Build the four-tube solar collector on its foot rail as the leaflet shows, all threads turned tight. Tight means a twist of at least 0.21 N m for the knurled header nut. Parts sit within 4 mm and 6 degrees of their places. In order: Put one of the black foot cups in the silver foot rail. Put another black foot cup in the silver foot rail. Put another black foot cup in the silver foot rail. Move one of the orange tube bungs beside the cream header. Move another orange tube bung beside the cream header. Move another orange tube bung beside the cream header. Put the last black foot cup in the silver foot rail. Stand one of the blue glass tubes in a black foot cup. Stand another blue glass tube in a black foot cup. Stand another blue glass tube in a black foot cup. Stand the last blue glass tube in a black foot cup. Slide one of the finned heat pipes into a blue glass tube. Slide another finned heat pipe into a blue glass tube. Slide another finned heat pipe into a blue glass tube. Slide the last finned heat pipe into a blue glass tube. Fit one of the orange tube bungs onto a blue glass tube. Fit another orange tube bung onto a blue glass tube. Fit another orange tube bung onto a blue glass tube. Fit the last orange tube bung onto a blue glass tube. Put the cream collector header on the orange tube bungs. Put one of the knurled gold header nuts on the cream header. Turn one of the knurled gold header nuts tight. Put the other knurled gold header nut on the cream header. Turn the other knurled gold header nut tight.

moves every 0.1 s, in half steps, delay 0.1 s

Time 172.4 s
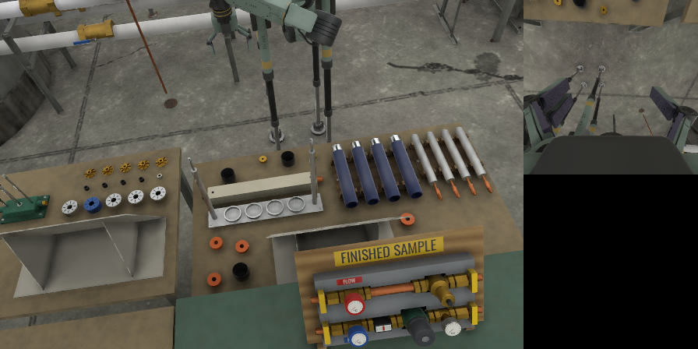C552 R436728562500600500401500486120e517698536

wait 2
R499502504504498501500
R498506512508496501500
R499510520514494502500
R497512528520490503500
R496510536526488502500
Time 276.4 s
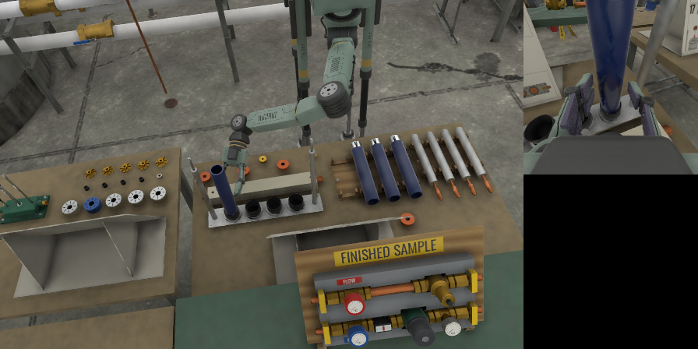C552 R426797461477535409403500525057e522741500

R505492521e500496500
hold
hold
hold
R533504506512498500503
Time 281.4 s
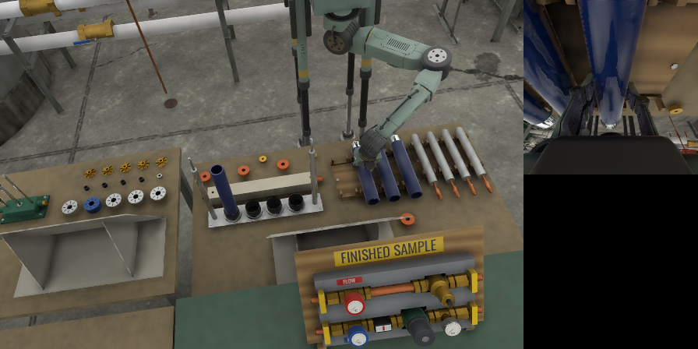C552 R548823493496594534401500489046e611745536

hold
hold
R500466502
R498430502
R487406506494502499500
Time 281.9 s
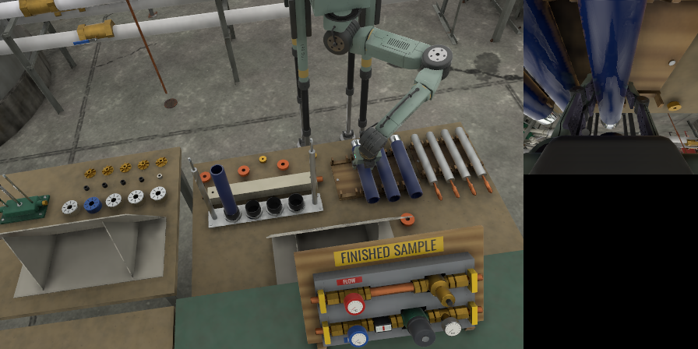C552 R548819493496594534401500489046e611744537

R474400515488506498500e503442510
R454408528480510499500e504440515
R439424536476510501500e500448512
R424434539472512500500e492452501
R416440537468514500500e485454492
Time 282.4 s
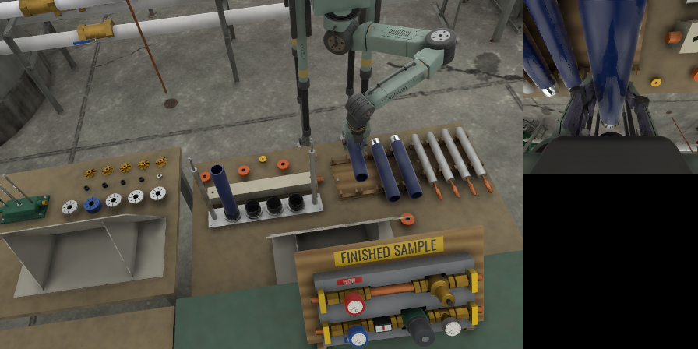C552 R538796499499598519400500496046e612731540

R410448529468514500500e471452476
R405458518468512500500
R396468507468512498500
R393478498468512498500
R390484492468512498500
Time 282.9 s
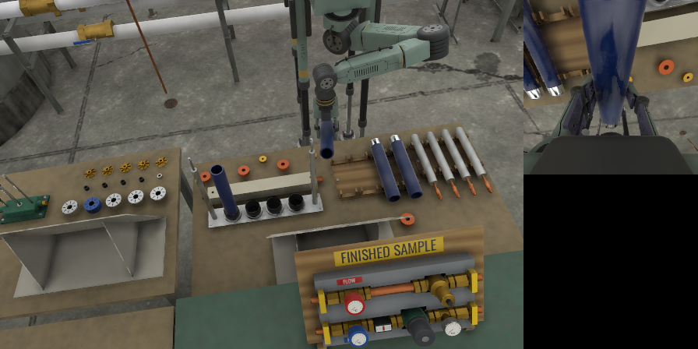C552 R513785504502599489400502508046e602718532

R393490484468510498500e401494423
R395492472468510500500e400504429
R396494462467510502500e399500440
R402494451465508504500e408518448
R407496439463508507500e417526457
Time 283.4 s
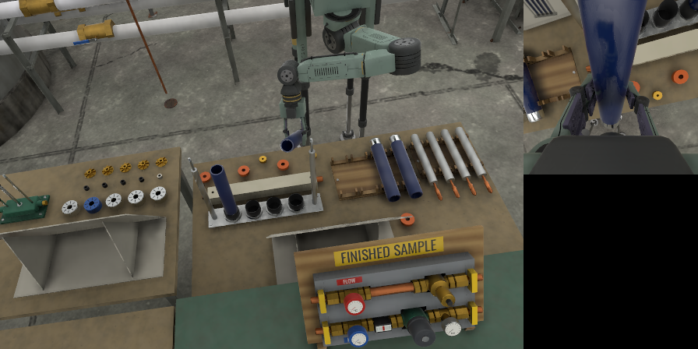C552 R485783498501592461401507515046e577715513

R419500429464506509500e433516471
R422498417464506511500e442504480
R427500412464506511500
R433500411464506511500
R435502413464506511500
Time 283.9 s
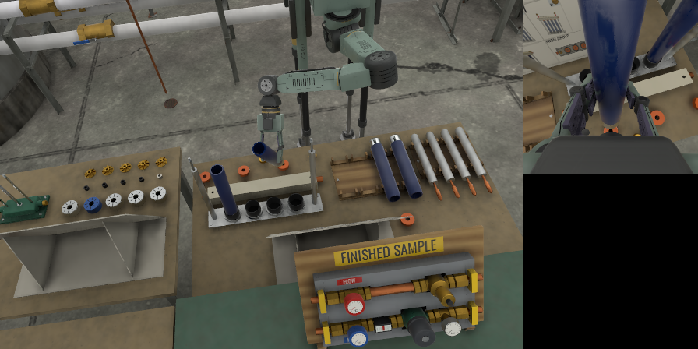C552 R464783478491575435402504519046e558719505

R433502411464508511500e455522486
R435500411464506511500e455522488
R440500416468506512500e461528489
R452508433474504511500e467532490
R466516449479504507500e473530492
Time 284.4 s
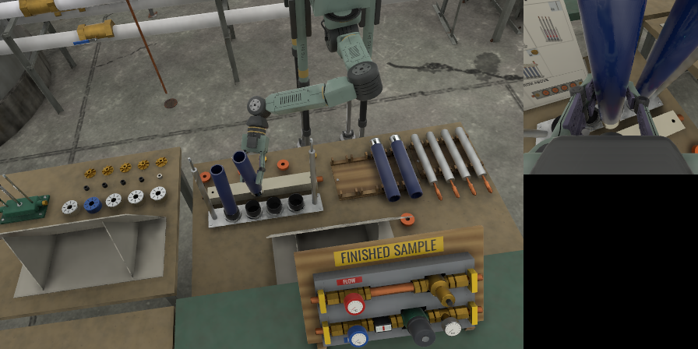C552 R446783457480551416403500523046e546725501

R484526472e487528494
R498532488e490522497
R504524497
hold
hold
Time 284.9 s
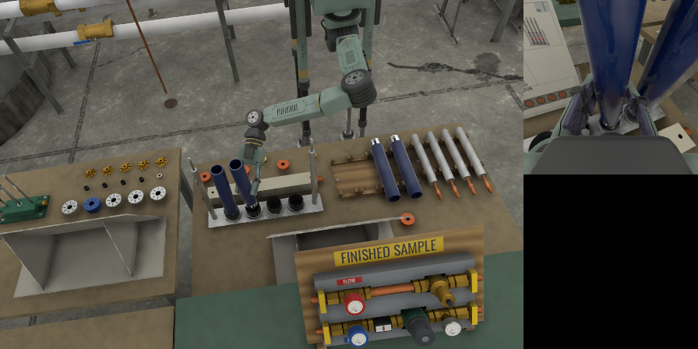C552 R443789452478545413403500525046e541731500

hold
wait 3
R500502498
R500506498
R500508498
R500508500
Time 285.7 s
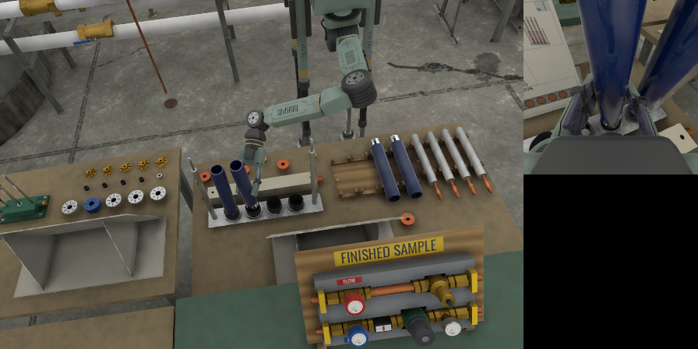C552 R443790451478545413403500525046e541732500

R500508500
R500510500
R500510500
R500508500
R500504498
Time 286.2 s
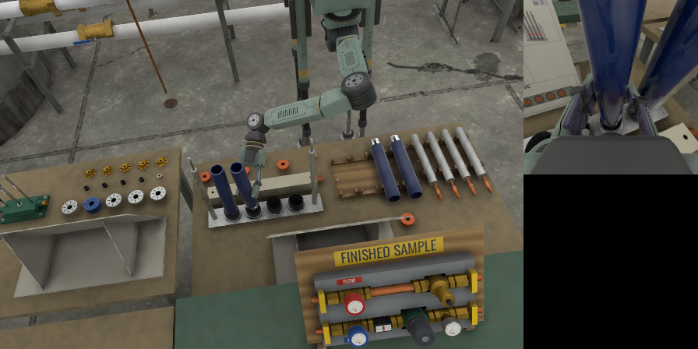C552 R443793451478545413403500525046e541733499

R499502496
R499502496
R498502498
R500502500498500502500
R501504504496500501500
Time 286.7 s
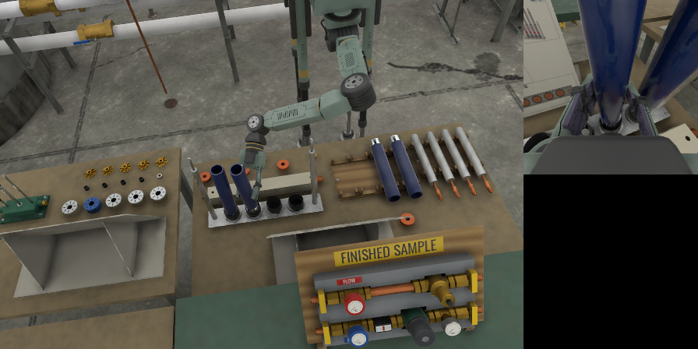C552 R443794450478545413403500525046e541734499

R501506506494500501500
R501508508494500501500
R503508508494500503500
R503508508494500503500
R503508506494500501500e496502499
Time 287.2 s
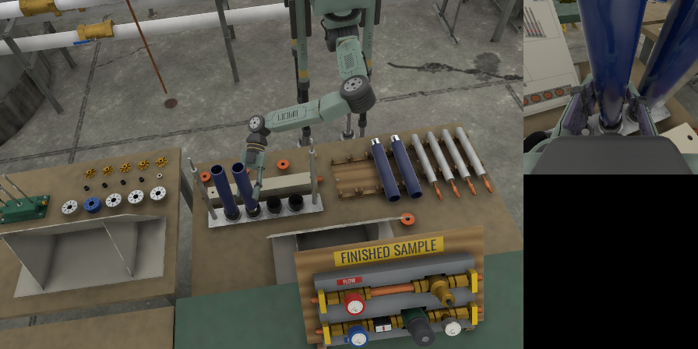C552 R443796452477541411403500525046e541737499

R501508506494500501500
R501508506494500501500
R499510506494500501500
R499510504
R502512502
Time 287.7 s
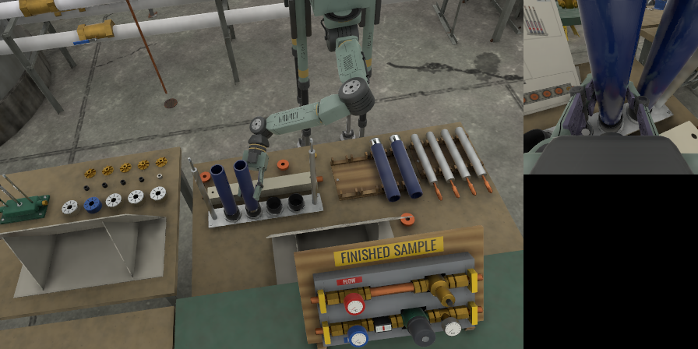C552 R443798453477535409403500525046e539739499

R502510500498500500500
R500506500
hold
R500502500
hold
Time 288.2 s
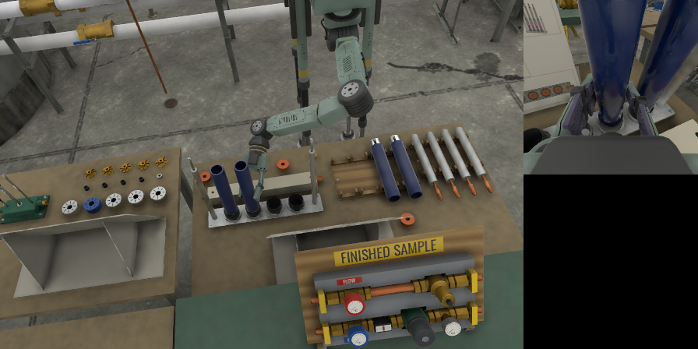C552 R444800454477534409403500525046e539741499

R500500500
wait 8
R500500500500500500511
hold
hold
hold
R503496510
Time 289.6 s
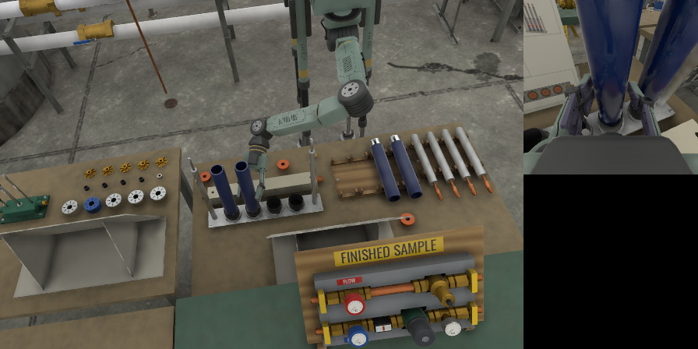C552 R444800454477534409403500525057e539741499

R509488536
R515482554e506488501
R515480558e504484501
R512484548
R507492527
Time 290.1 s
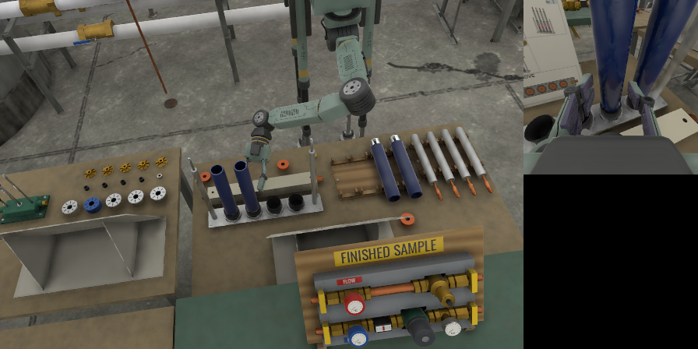C552 R446797463477534409403500525057e540738499

hold
hold
hold
R531504508512498500503
R565508514526496499500e572484507
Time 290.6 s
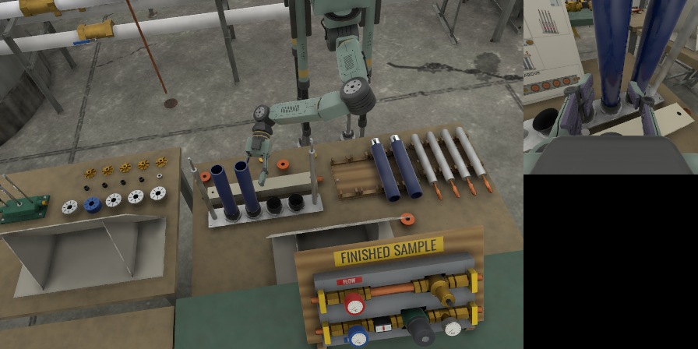C552 R447796466477534409403500525057e540738499

R592508518534494498500e597474515
R598510521537494497500e606472522
R602512523539492497500e605474530
R606514524541492497500e612476539
R606512524541494497500e609474548
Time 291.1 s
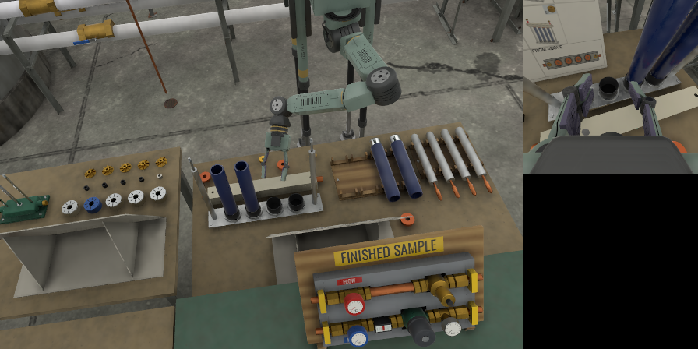C552 R469798471482559421402495519060e564733503

R602512523539494497500e602474554
R604512524541492495500e597476559
R604512524541492495500e587476562
R606512524541494497500e584478569
R602510523539494497500e576482568
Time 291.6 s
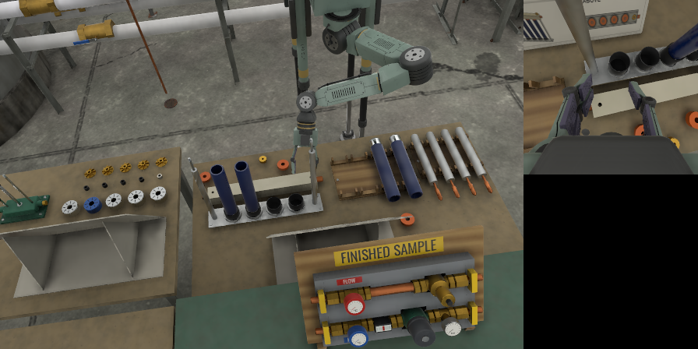C552 R496801478488583446401493511060e590727518

R604510524539492497500e564490567
R604510526541492497500e560492566
R604512526541494497500e551496561
R606510524541494495500e541498554
R604510524541494495500e534502547
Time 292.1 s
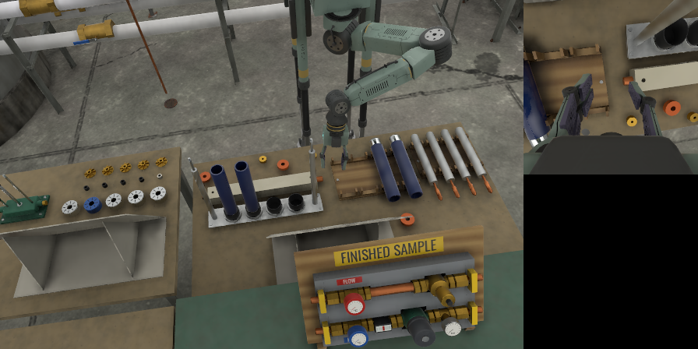C552 R522804484492597477400492502060e607724535

R602510523539492495500e529508540
R606510526541492495500e522506533
R602508525539494495500e517504526
R602508523539494497500e514508520
R594508522537494497500e509510511
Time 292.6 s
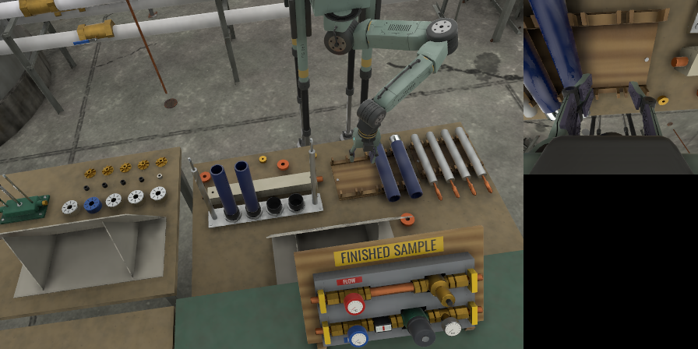C552 R549806491495599512400496494060e615725546

R572508518529494496500e503504504
R553506513521496497500
R529502506510500497500
hold
R502500500500500498500
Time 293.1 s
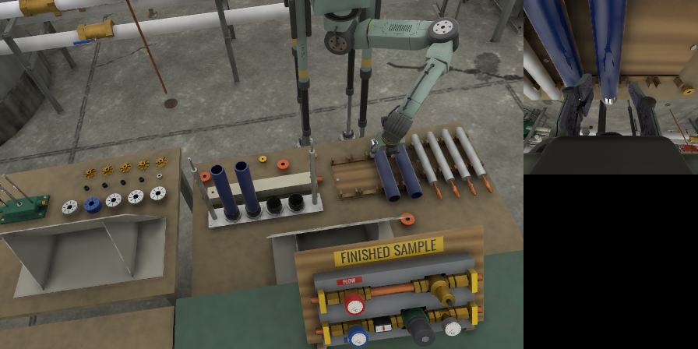C552 R566808495496594534401499490060e616727548

hold
hold
hold
R500526498
R500550498
R500560500
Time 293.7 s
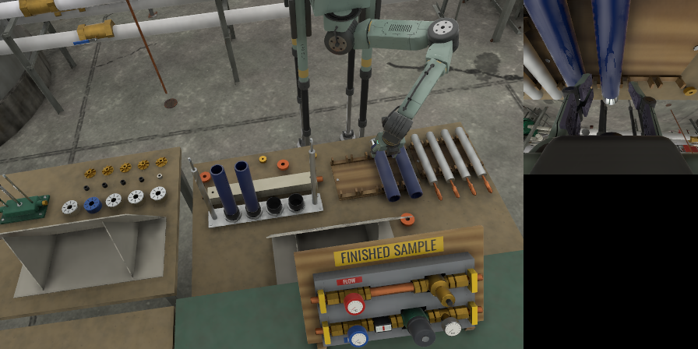C552 R567809495496594534401500490060e616728548

R500554500
R500544500e497522490
R500536500e495514489
R500520500
R500508500500500500500
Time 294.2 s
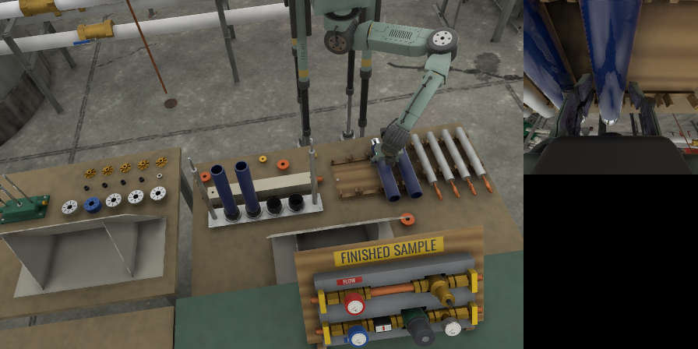C552 R567822495496594534401500490060e616735545

hold
R500500500500500500476
hold
hold
hold
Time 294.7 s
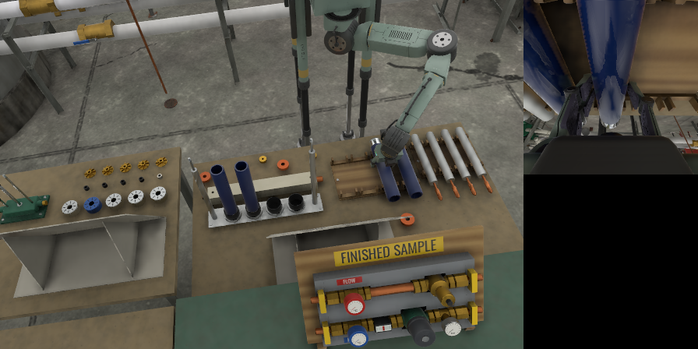C552 R567823495496594534401500490053e616736545

hold
hold
hold
hold
hold
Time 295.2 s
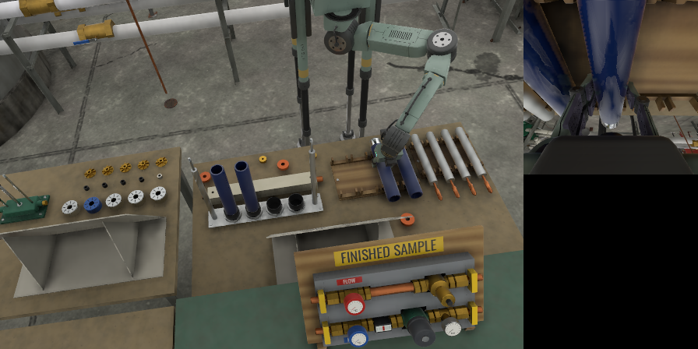C552 R567823495496594534401500490046e616736545

hold
R498466500
R496430499
R485406494494500501500e498448512
R470404486488502502500e495446509
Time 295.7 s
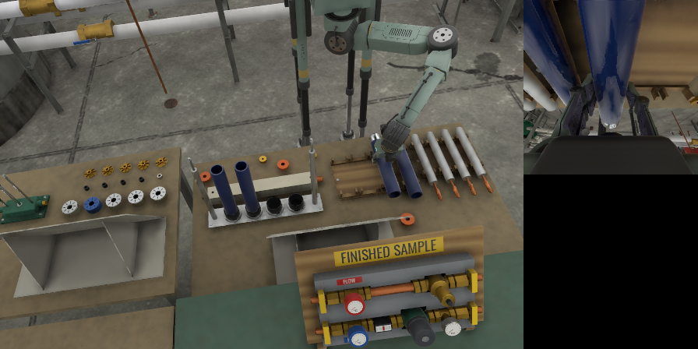C552 R566814495496594534401500490046e616733546

R449414477481506504500e492456503
R429426471475508505500e490466497
R417438471471506506500e487468492
R413440474469506506500
R411444488469504504500
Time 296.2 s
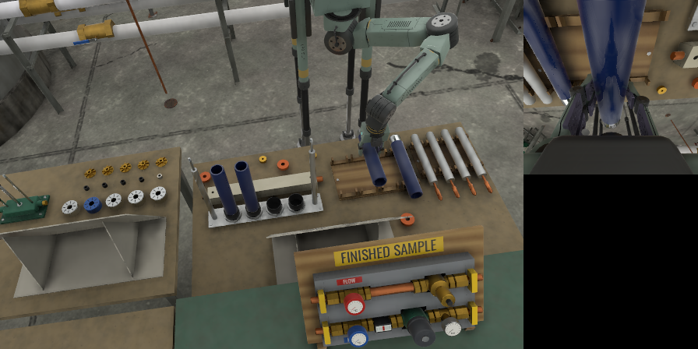C552 R550794488494599513400495495046e614721546

R409446504471500504500
R411450521475498503500e485478490
R411450533478496501500e484486482
R412454541480494499500e480500469
R414456543480492499500e473500460
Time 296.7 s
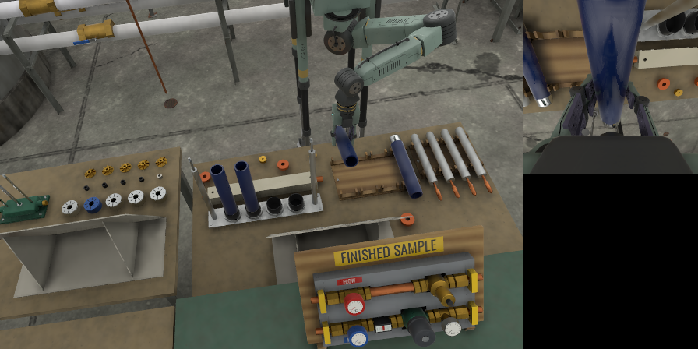C552 R526780492493599489400493496046e610714543

R410460537478494501500e460500448
R406462528476496501500e446490438
R404470510472498500500e431494428
R402478493466502500500e417494425
R409490470464506499500e417512425
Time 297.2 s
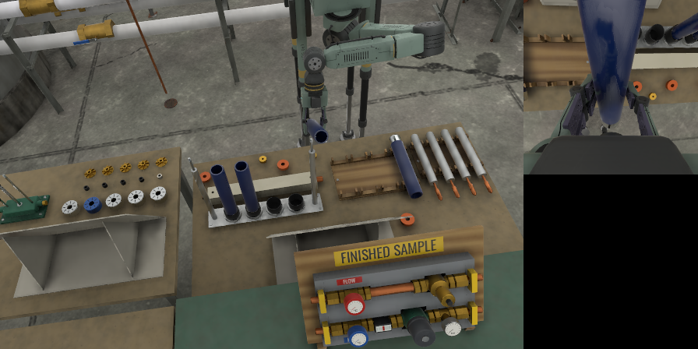C552 R502771499495594467401492493046e597713529

R417500453462508501500e424522434
R429512438464510501500e437512454
R437518427464512499500
R446522418464514499500
R447526412464514499500
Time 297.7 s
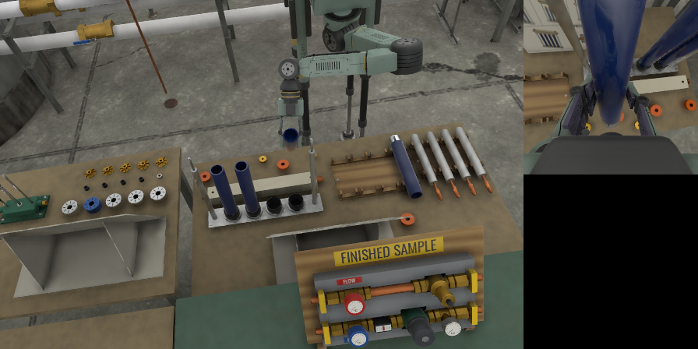C552 R482773485491579439400492504046e578715514

R449530411464514499500e459520474
R451528415464514499500e459520476
R453528415464514499500e463528477
R452528417466514498500e463536477
R462530433472512498500e470534482
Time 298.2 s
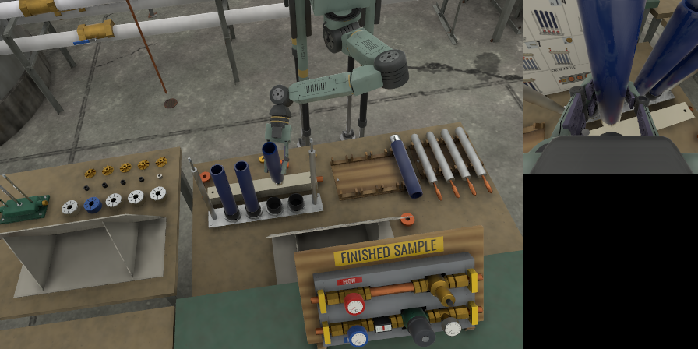C552 R468780462483555419402496519046e566721507

R474532448480508499500e476532487
R490534470488504498500e487528490
R500534488e495524493
R504524497e503516496
R504512499500500500500e500504500
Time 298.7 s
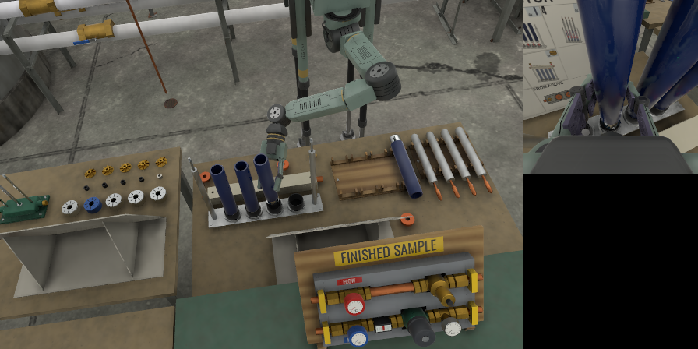C552 R462789453478545413403500524046e560729503

Re504502501
hold
hold
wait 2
R500504500
R500508500
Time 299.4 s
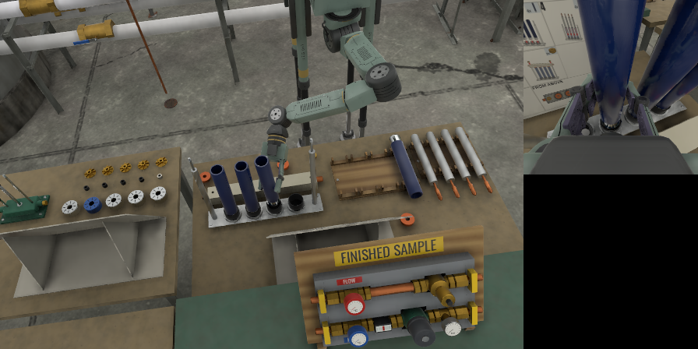C552 R463789453478545413403500524046e560730503

R500510500
R500508500
R500508500
R500508500
R500508500
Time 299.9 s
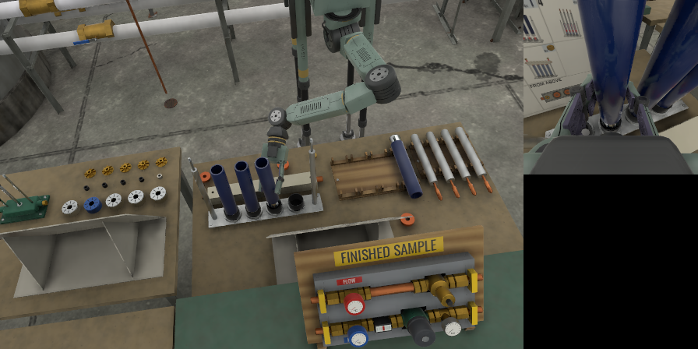C552 R463792453478545413403500524046e560732502

R500506498
R501504496
R499502496
R499502496e498496500
R498502498e496496499
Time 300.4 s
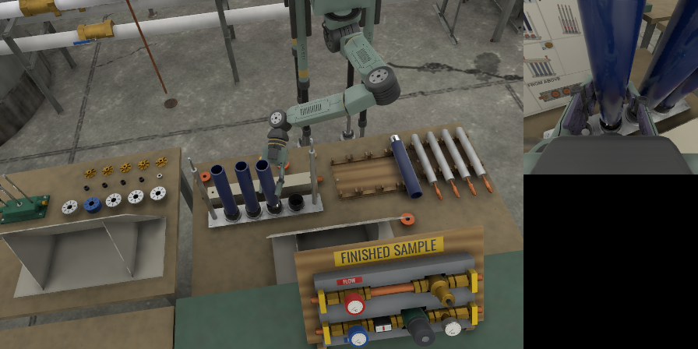C552 R463794452479545413403500524046e560733502

R500504502496500499500e498502498
R501506506494500501500e500508498
R501508508494500501500
R503506508494500501500
R503506508494500501500
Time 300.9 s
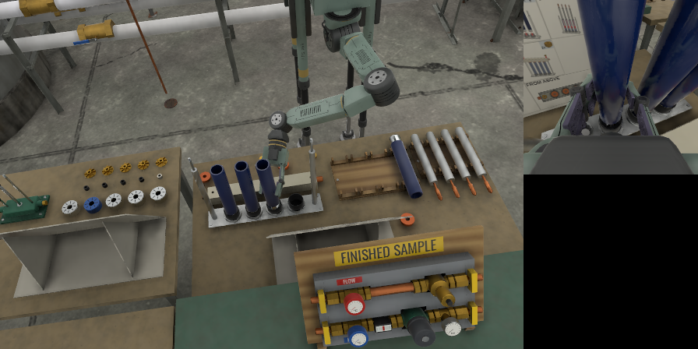C552 R463795453478542412403500524046e559734502

R503508508494500501500
R501508506494500501500
R501508506494500503500
R501510506
R501510506496500501500
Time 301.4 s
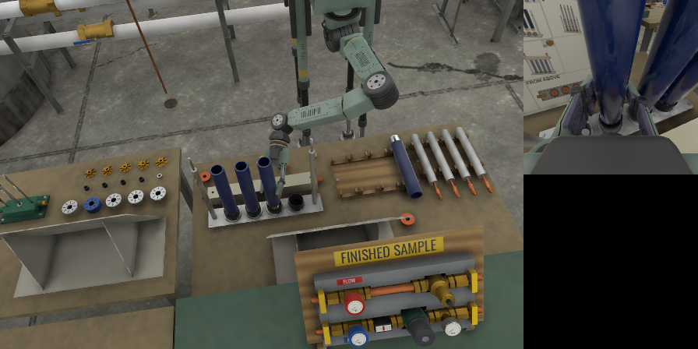C552 R463797455478537410403500524046e559737502

R501510504496500499500
R502510502
R500510500
hold
R500502500
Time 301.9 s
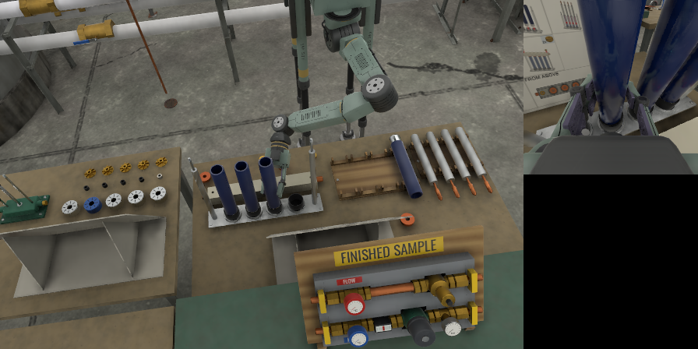C552 R463800456477535409403500524046e558740501

Re500494500
hold
hold
R500502500500500500511
hold
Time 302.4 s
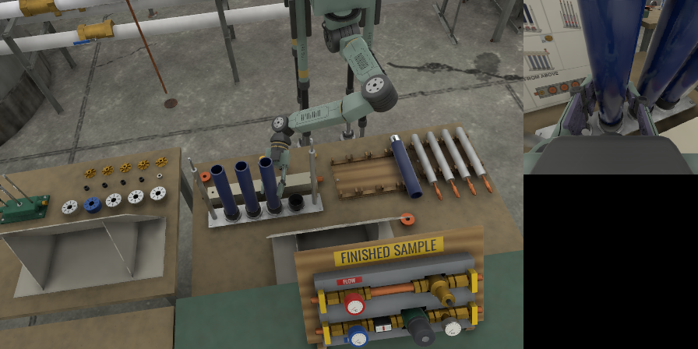C552 R463800456477534409403500524046e558740501

hold
hold
R501496506
R508488529
R513480552e506488503
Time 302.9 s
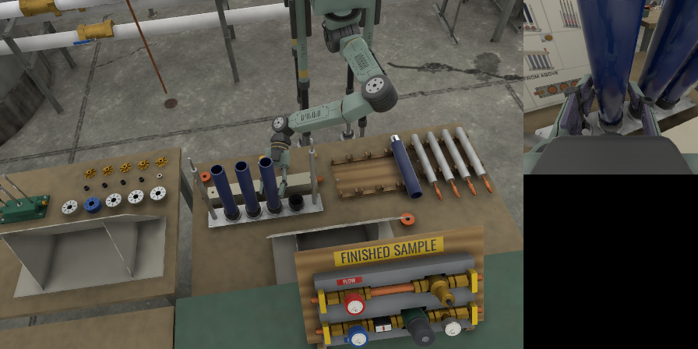C552 R463800456477535409403500524057e558740501

R516478561e504484503
R513480552
R508488531
hold
hold
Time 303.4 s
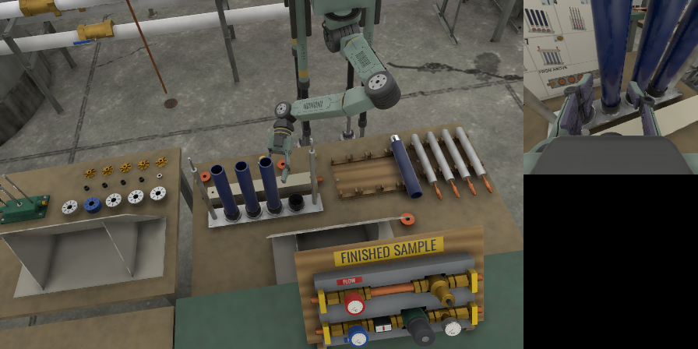C552 R467796468477535409403500524057e560737502

hold
R531504508512498500503
R567508515524496499500e569476525
R592508518533494498500e598460539
R600510521537494497500e602456552
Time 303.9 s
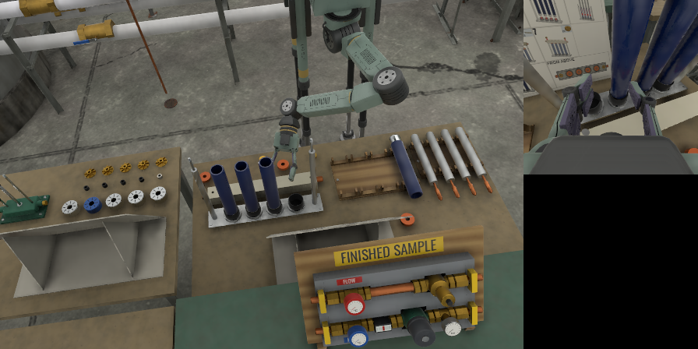C552 R476797470479545413403498522060e567736504

R602512523539494497500e603458562
R602514523539494497500e600456572
R604512524541492497500e591450578
R602512523541492497500e580450583
R602510523539494497500e571454586
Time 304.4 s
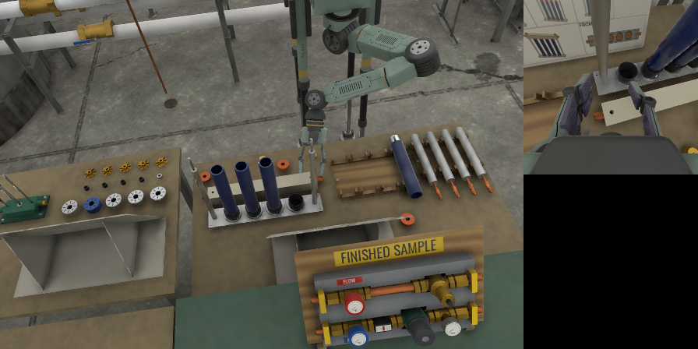C552 R502800476485572433401494515060e593724521

R602512523539494497500e573484586
R602510523539494495500e562492581
R604510524541492497500e550490577
R602510523539492497500e546510568
R600512523539494497500e539520559
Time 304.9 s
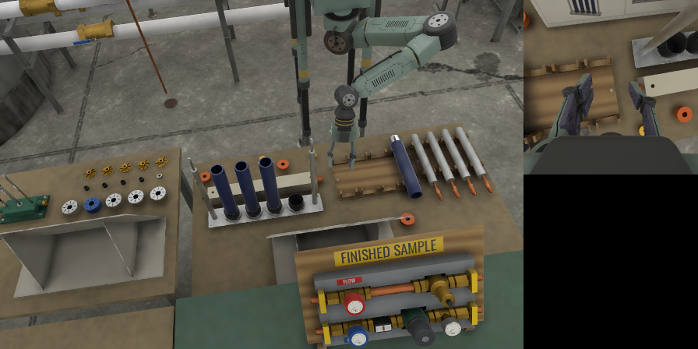C552 R529802483491591461400492506060e611718543

R602512523541494495500
R606510526541492495500
R604510526539492495500
R602510525539494497500e508502519
R602510523541494495500e505498511
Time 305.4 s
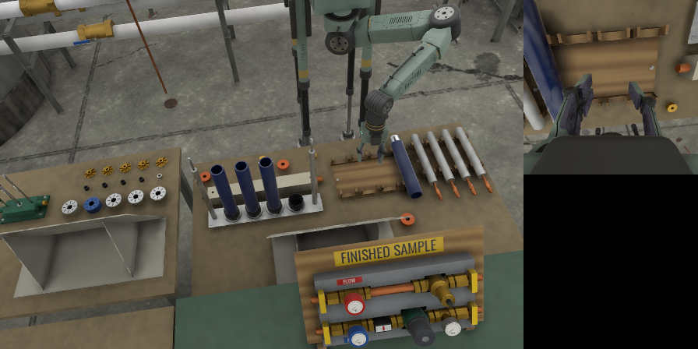C552 R556805489494600494400494498060e619721556

R602510523539494495500e502504502
R602510525539494495500e501508496
R594508522537494497500e499508492
R574506518529494496500
R551504513521496495500
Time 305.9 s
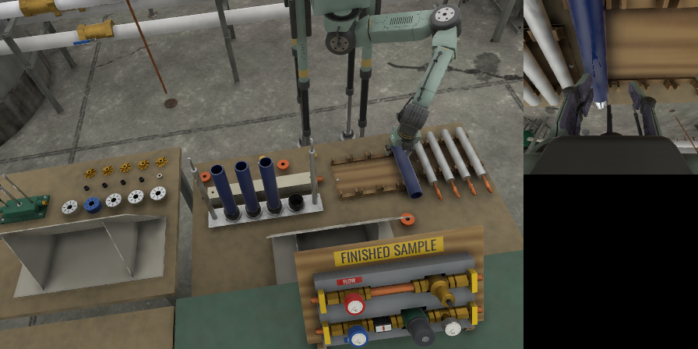C552 R581807495495596527400497491060e620722558

R527502508
R512502502504500499500
hold
hold
hold
